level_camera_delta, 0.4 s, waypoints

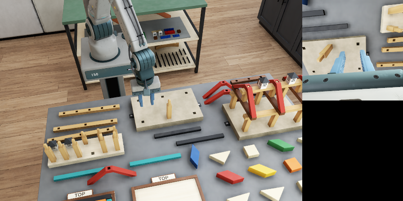R -46 780 729, 1 100 0, -98 1 -19, 34. Base. Camera 1816, -3 73 69, 100 4 0

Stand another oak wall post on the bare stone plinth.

R366503438499500501500
